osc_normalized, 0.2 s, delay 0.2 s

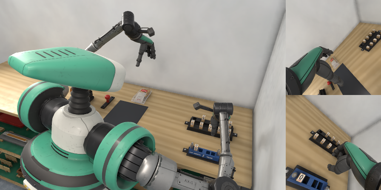R 593 -275 97, 1 1 -100, 96 29 1, 20, tips 15 22 125, 15 71 126, 7 43 74, -10 41 65, -22 39 59. L 523 80 373, 0 0 -100, -100 0 0, 96, tips 15 12 123, 21 -106 124, 4 -106 125, -13 -107 122, -28 -104 102. Base. Camera -299 -538 807, 68 52 -52, 62 -79 2

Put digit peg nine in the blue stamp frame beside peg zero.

[0.215, -0.082, -0.037, -0.008, 0.001, -0.004, 0.58, 0.000, 0.000, 0.000, 0.000, 0.000, 0.000, 0.000, 0.000, 0.000, 0.000, 0.000, 0.000, -0.001, 0.000, 0.008, 0.000, 0.000, 0.000, 0.000, 0.000, 0.000, -1.00, 0.000, 0.000, 0.000, 0.000, 0.000, 0.000, 0.000, 0.000, 0.000, 0.000, 0.000, 0.000, 0.000, 0.000, 0.000, 0.000, 0.000, 0.000]
